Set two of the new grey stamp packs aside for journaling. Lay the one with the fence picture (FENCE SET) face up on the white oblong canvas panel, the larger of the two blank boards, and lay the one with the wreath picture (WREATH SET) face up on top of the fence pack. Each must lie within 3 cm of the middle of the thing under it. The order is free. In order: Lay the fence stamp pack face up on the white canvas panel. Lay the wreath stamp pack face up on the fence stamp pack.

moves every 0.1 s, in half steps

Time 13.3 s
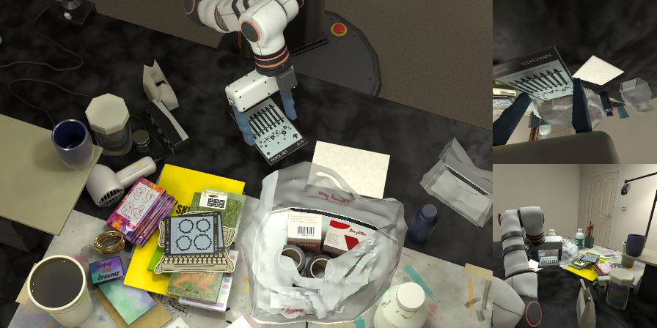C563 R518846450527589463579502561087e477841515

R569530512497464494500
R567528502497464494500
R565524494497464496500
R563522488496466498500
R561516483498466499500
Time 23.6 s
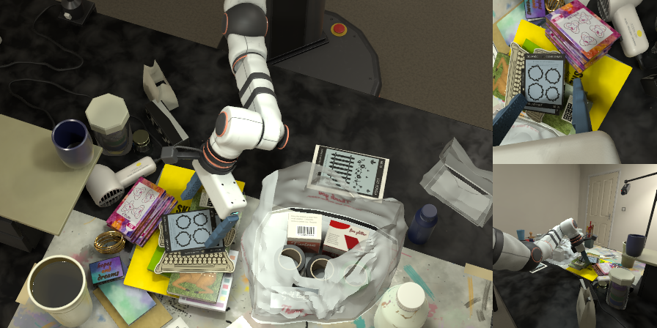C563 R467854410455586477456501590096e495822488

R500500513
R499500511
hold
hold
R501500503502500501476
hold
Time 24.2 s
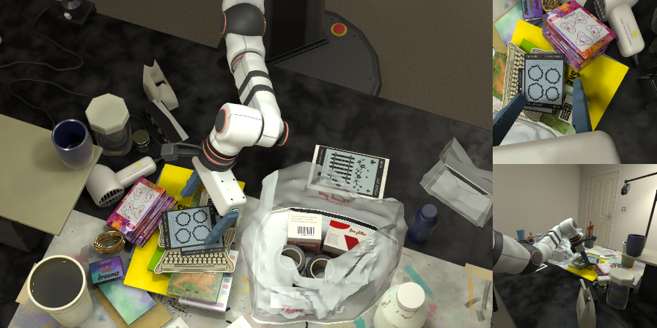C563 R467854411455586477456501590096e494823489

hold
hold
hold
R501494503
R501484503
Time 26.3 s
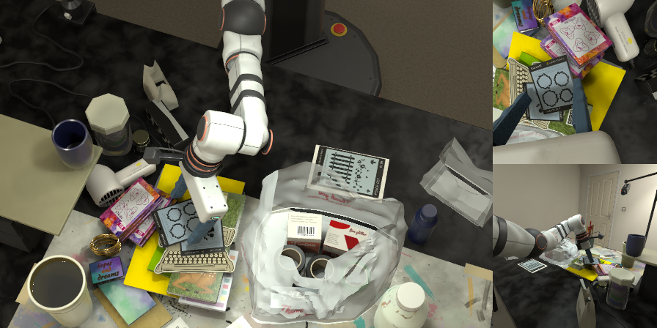C563 R462853410460591486465499594087e494813484

R501514503
R501508503
hold
R501500503
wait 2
R502500501
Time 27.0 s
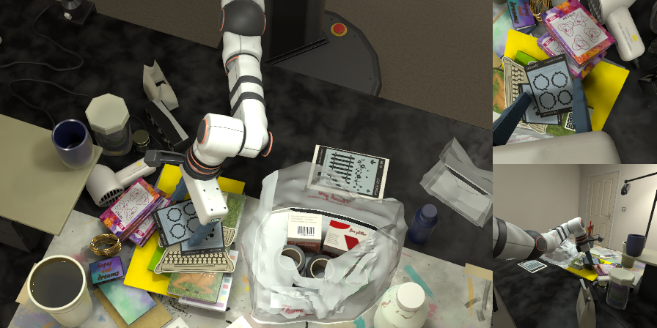C563 R462855410460591485465500594087e494814484

R503500499500500500486
hold
hold
R501498503
R501498503500500500492
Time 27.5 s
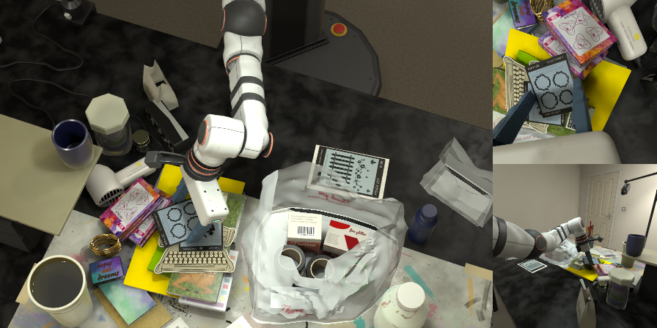C563 R463855409461591485465500594077e494814484

R501490503
R501482503
R500470500500500500504
R501462498
R503460499
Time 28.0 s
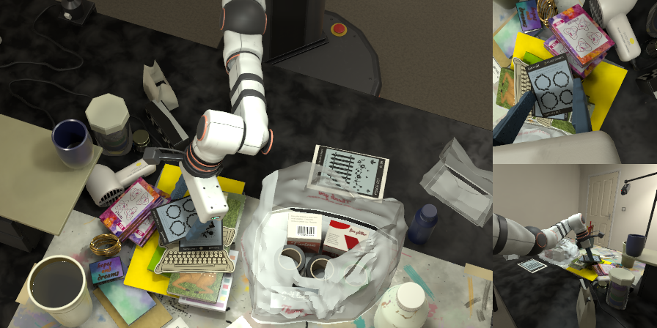C563 R463850409461591485465500594077e494811483

R502466501
R501480503
hold
R501498503
hold
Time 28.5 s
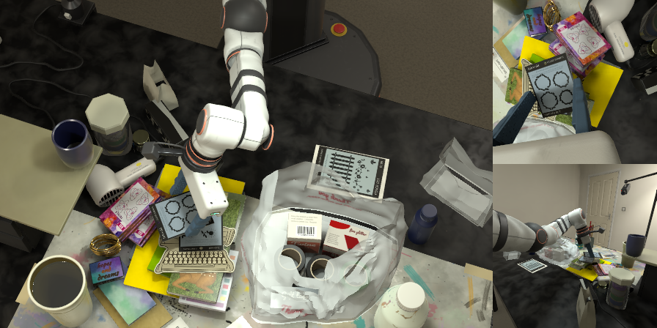C563 R463845408461591485465500594077e495809482

R504496502500498500500
R514480503503490499500
R528464504505482496500
R537450504506476494500
R538440505503472495500
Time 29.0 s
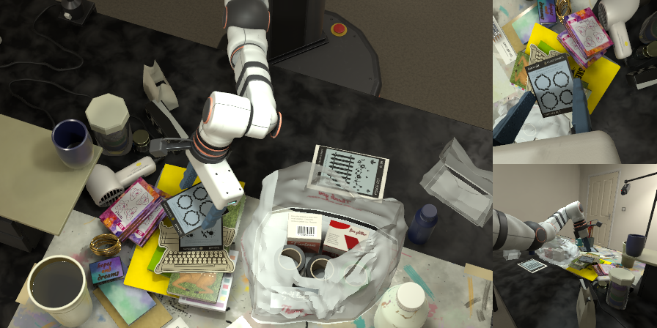C563 R469837408466592482451499587077e496808481

R535440503494472499500
R531442501485472503500
R532450504481472506500
R535460510480474507500
R541470517479476509500
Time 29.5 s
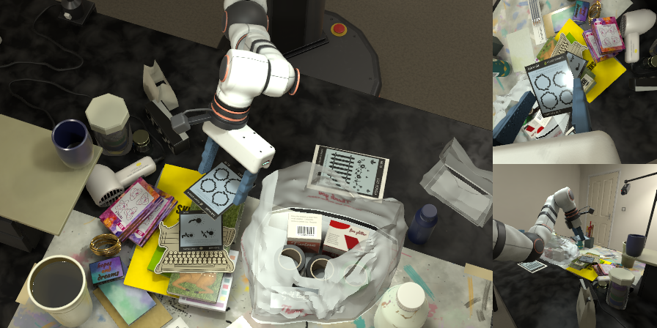C563 R479823409470586459429509570077e495816485

R549476524479476509500
R555484532479474509500
R560490544482472508500
R565498557485472508500
R569506566487472507500
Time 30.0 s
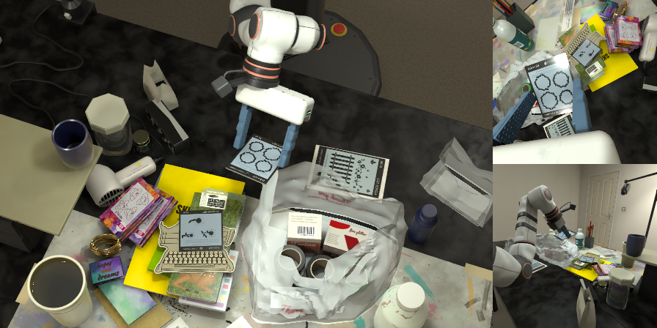C563 R495820421477573436412513546077e498831495

R568516573493474505500
R564528575501476503500
R564542571508478502500
R567556561515482501500
R572566539524482502500
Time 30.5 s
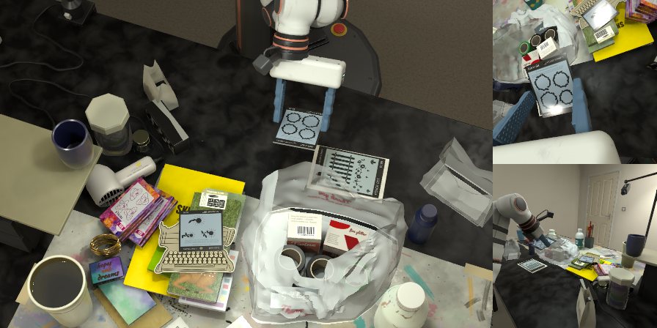C563 R513831439490576436404509527077e515842513

R576570516528482504500
R575570495526484503500
R571566486521486502500
R561558483517490502500
R551552485513492500500
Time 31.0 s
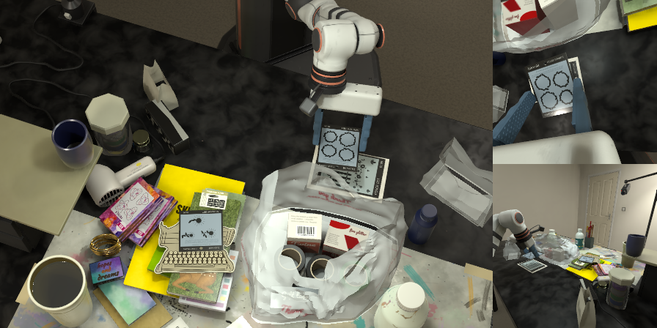C563 R531849437493588454401501516077e527840516

R541544488512492499500
R531534494507494499500
R517518498503496499500
R506504501
hold
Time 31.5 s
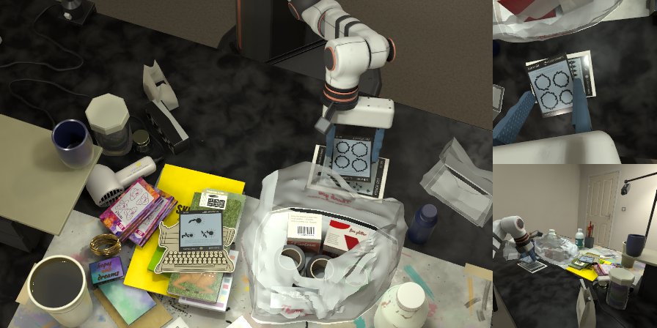C563 R537856435495591458401500512077e528838515

hold
R500518500
R498536499
R499538502500500500500
R501530503
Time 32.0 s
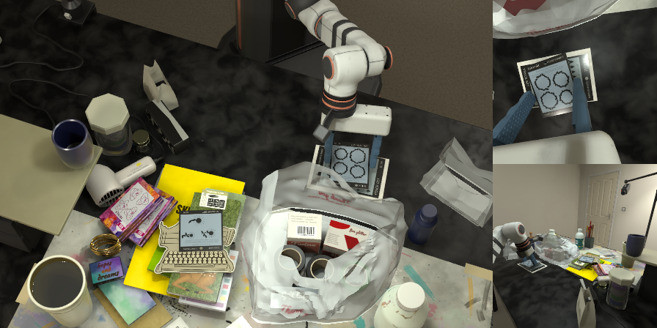C563 R536863435495591458401500513077e526840517

R501520503
R501512503
R501506503
R500504500
hold
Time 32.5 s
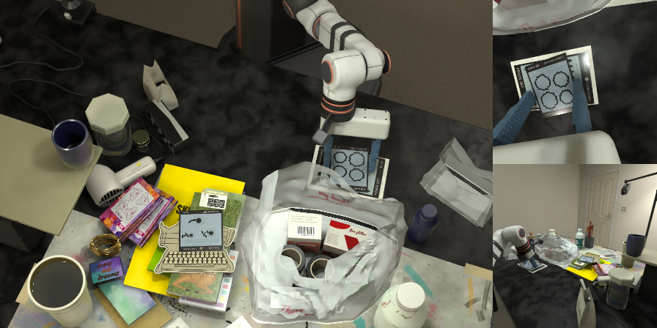C563 R536866435495591458401500512077e525841518

hold
hold
hold
R501500503500500500514
R501500503500500500510
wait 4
R499496502
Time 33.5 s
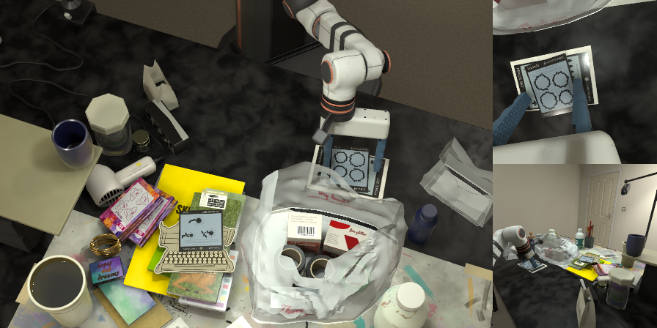C563 R536866435495591458401500512087e525841518

R496488503
R496476503
R499466502
R502452501
R502438501
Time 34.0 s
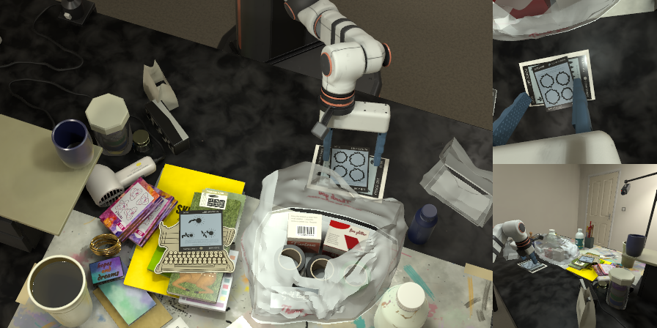C563 R536858435495591458401500512087e526840516

R502430501
R502426501
R501436503
R501450503
R500468500
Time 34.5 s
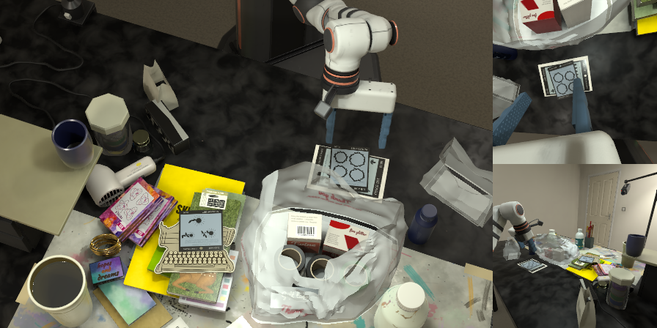C563 R536841435495591458401500512087e530833509

hold
R501498503
hold
hold
hold
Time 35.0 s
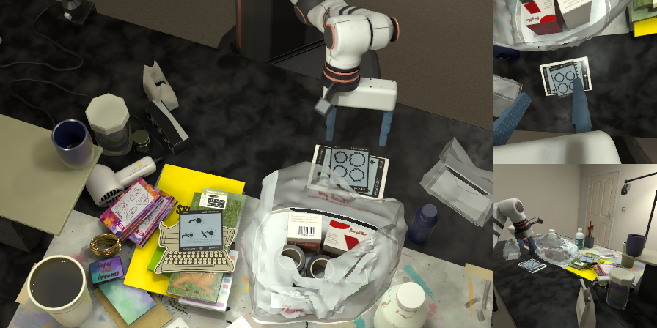C563 R536839435495591458401500512087e531832508

hold
hold
hold
hold
hold
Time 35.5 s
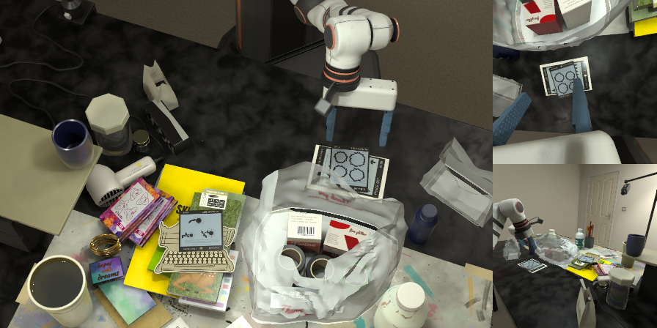C563 R536839435495591458401500512087e531832508

done
